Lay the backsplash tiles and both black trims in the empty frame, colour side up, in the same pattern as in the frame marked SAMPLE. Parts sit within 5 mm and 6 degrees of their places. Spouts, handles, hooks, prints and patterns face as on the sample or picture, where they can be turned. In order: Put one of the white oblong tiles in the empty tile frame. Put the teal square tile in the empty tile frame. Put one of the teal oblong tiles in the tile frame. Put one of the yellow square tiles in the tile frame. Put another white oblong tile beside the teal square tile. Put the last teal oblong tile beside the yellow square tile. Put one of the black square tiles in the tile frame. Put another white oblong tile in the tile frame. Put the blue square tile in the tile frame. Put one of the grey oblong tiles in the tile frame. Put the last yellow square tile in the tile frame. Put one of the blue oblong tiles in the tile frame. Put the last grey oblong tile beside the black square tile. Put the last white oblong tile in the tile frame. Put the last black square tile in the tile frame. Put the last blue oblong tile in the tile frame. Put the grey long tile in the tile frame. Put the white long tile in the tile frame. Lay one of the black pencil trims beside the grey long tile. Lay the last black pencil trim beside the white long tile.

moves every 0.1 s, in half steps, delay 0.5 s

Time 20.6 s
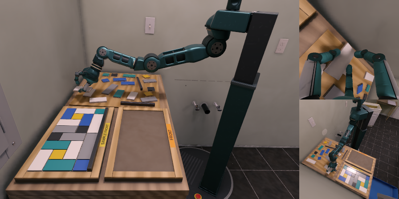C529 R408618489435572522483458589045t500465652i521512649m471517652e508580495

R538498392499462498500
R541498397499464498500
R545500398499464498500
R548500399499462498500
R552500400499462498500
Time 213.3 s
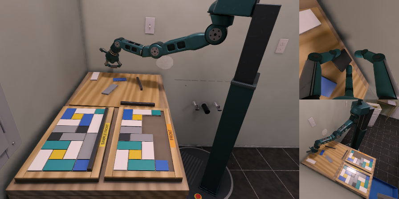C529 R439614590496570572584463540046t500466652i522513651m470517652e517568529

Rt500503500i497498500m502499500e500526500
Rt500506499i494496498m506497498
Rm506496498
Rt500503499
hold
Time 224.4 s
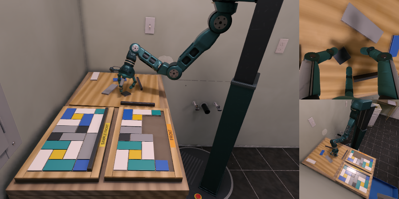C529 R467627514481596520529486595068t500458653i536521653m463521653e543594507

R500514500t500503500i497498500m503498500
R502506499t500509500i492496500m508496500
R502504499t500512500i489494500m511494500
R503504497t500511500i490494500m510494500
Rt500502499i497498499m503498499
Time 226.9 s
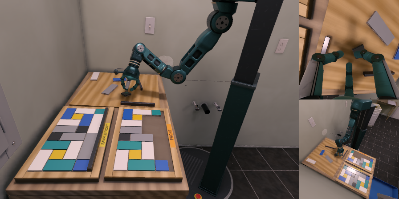C529 R475622496478596517514486598032t500475651i520512651m479512651e547597500

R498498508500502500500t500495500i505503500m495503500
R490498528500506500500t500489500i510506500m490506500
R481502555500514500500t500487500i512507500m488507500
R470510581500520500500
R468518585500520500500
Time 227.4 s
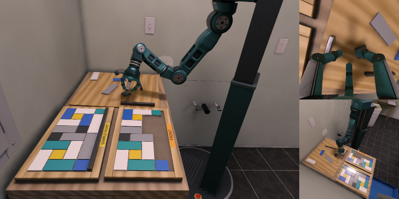C529 R476622494478596516513486598039t500472652i524514652m476514652e548597499

R475524570500516500500
R484522543500512500500
R493512519
R499502504
hold
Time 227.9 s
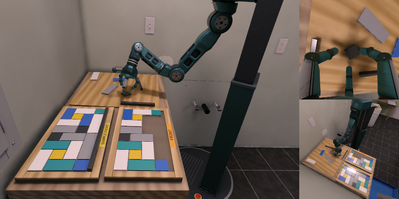C529 R471623506480596519523486596066t500458653i535520652m465520652e545595503

hold
R500516500
R500528500502498501500
R500534500
R500528500
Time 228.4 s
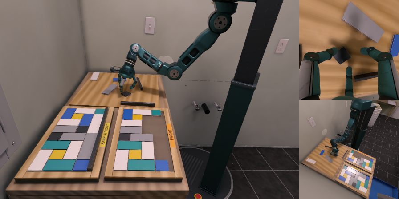C529 R468627514481596520529486595068t500458652i536521652m464521652e544594507

R500520500
R500514500t500503500i498499500m502499500
R501508498t500508500i493496500m507496500
Rt500512500i490494500m510494500
R504504499t500512500i490494500m510494500
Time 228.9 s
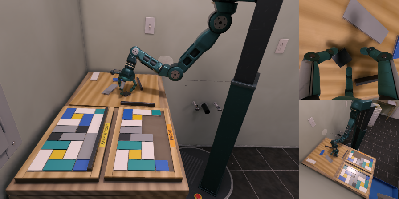C529 R468632514481596520529486595068t500458652i536521652m464521652e545595506

R504504499t500502499i497498499m503499499
Rt500502498i498499498m504498498
hold
hold
hold
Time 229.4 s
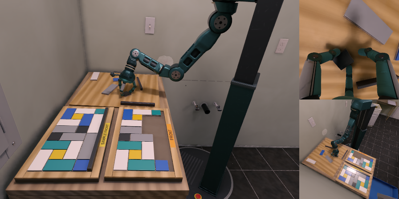C529 R468634513481596520528486595053t500466653i529517653m469518653e546595506

hold
R501498498
R501492498
R500476500
R500466500
R500474500
hold
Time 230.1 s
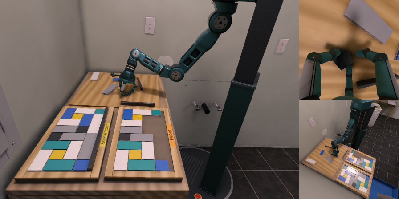C529 R468634513481596520529486595050t500465652i526515651m470518652e546596506

R500498500
hold
R501498498
R506486485500496500500
R513474466500492500500
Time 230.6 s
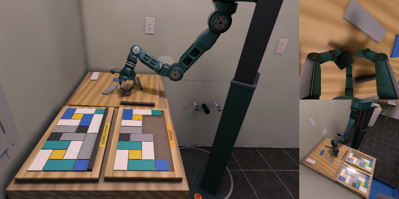C529 R469629513481596520529486595050t500465652i526515651m470518652e545595506

R523466438500484500500
R530470415500478500500
R536478400500474500500
R536488398500474500500
R538496398498474499500
R536498400499474498500
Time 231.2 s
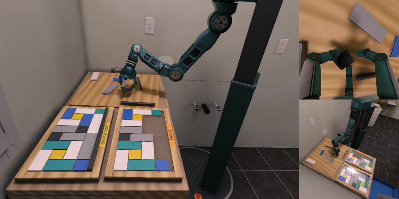C529 R470626509480596520525486596050t500465652i526515651m470518652e545595505

R536500398499474498500
R536500398500474500500
R538500398500474500500
R536500398500474500500
R536500398498472499500
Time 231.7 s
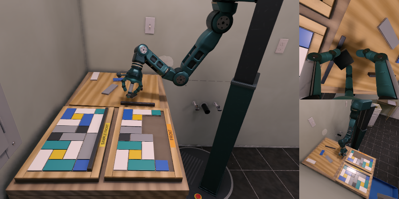C529 R480622483476596515503486599050t500465652i526515651m470518652e550598496

R536502398498472499500
R536502400498474499500
R536504398498474499500
R536508398498474499500
R535512402501474498500
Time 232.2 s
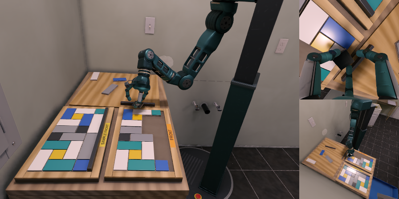C529 R489622457473596509480485597050t500465652i526515651m470518652e554599487

R529516423500478500500
R521518446498484499500
R510512472
hold
hold
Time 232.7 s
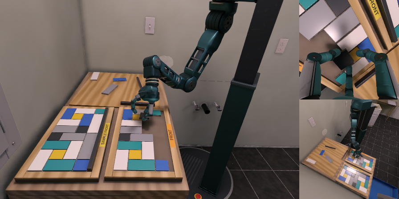C529 R499623431472596503458485589050t500465652i526515651m470518652e556598477

hold
hold
R498506499501500498500
R494512500499500496500
R494518500
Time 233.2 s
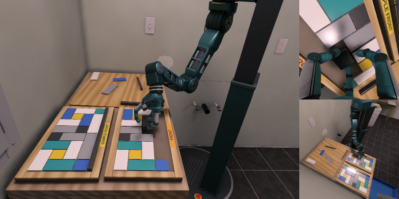C529 R503626421472596500450486585050t500465652i526515651m470518652e557597472

R496520501
R498516499
R498510499t500502500m503498499
R498506499t500501500m501499500
Rt500499500m499500500
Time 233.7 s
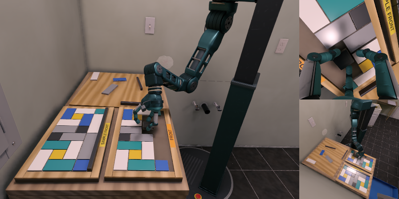C529 R502628421474597499449487585050t500465652i526515651m470518652e556597472

Ri501501500m499501500
Rt500498500i502501500m498501500
Rt500498500i503502500m498501500
hold
Ri504503501
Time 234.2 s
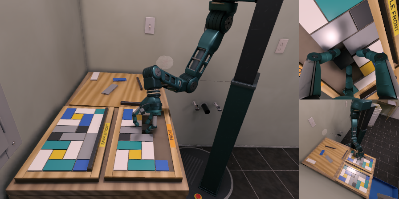C529 R501631421474597499449487585051t500465652i526515651m469518652e556597473

Rt500499500i505503501
hold
R498498499i503502501
hold
hold
Rm499500500
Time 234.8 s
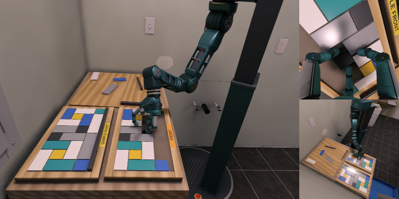C529 R501631421474597499449487585058t500462652i530517651m467519652e556597473

hold
R499500502498500499500
R499496502490500499500
R501494502481500501500
R501492502475500499500
R499494502477500500500
R498496493485500500500
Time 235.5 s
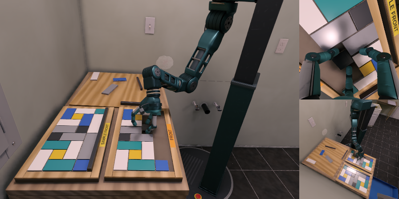C529 R501631421474597499449487585061t500461652i534520652m466519652e556597473

R500500485494500500500
R502500478
R501500480
R500500484
R501500490
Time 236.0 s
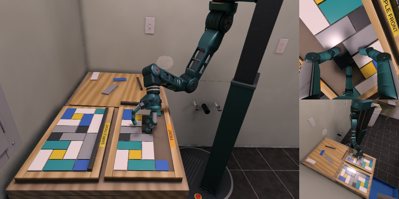C529 R501629421475596485449500586061t500461652i534520652m466520652e558599477

hold
hold
R498500499
hold
R500498500
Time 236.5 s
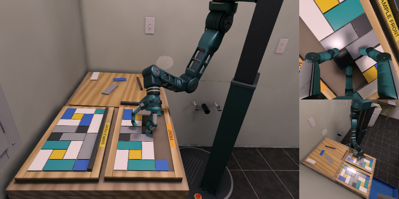C529 R501629416475595482449503586062t500461652i534520652m466520652e558599476

R501490504
R500482506
R500470506
R500462508t500496500i503502500m497502500
R494466521502498509500
R487476540505494520500
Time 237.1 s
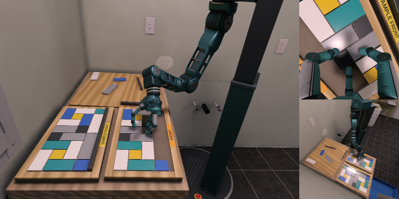C529 R501629416475595482449503586062t500461652i534520652m466520652e558599476

R484486558508492531500
R481490569509490536500
R479494575513488537500
R477494575515488535500
R476494574518488534500
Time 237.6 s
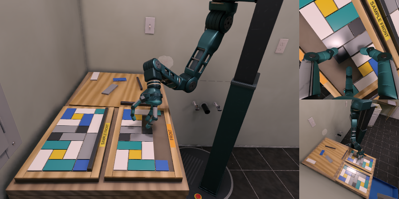C529 R500621419471594482448500586067t500458652i536521652m464521652e556598476

R476496572518486534500
R478496573520484532500
R477494575523484531500
R477494575525484530500
R476494572526484528500
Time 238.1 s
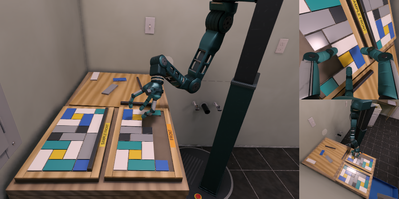C529 R494619437445582486444476579068t500458652i537521652m463521652e564603484

R477494570527482524500
R476494572527480522500
R478496573530480521500
R476494572530480521500
R477494570531480517500
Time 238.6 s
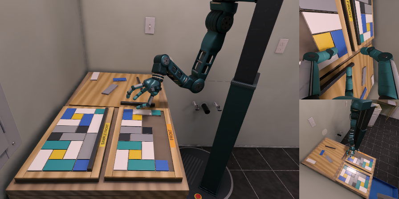C529 R487617456426566490444447564068t500458652i537521652m463521652e571606491

R477494570531478515500
R477496570532478513500
R475496570532478511500
R475496570533478509500
R477496570533476507500
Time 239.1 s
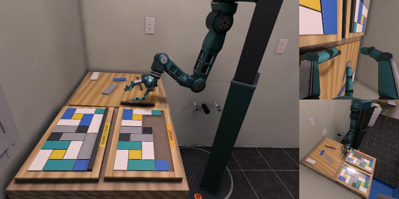C529 R481615475416553490448424538068t500458652i537521652m463521652e575606495

R477500568532476503500
R477502568533476501500
R475502568533476501500
R475500568534476499500
R478502566533476494500
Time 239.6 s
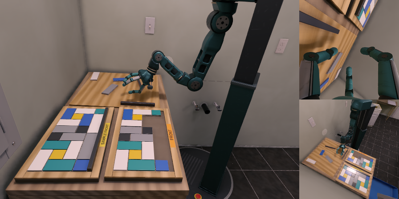C529 R474614493413547487452412504068t500458652i537521652m463521652e572606498

R478504566531476492500
R478504566531474492500
R475504568530474490500
R476504566530476488500
R476504564528476487500
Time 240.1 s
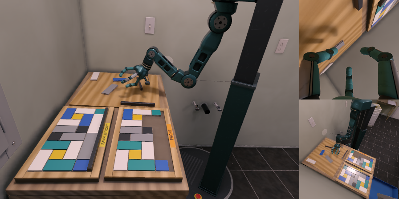C529 R468614510416551482456416469068t500458652i537521652m463521652e565604502

R477506562529476485500
R476506564528476483500
R477508562526476480500
R477508562526476480500
R477508562524476480500
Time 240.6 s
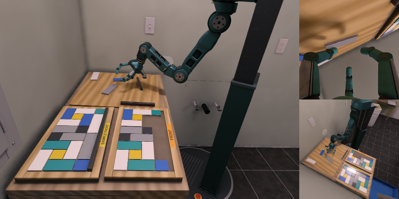C529 R462616525424562479459430441068t500458652i537521652m463521652e554599509

R477508562523476477500
R477512560523476475500
R477514560523476475500
R477520560521476475500
R478524558518478474500
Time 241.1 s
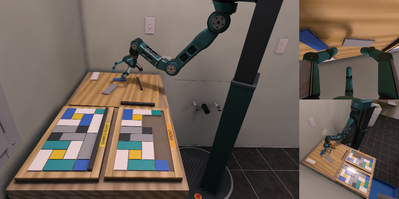C529 R456618543441579481467455417068t500458652i537521652m463521652e542591516

R481526547515484477500
R487522534511488484500
R493516517507494491500
hold
R501500498502500501500
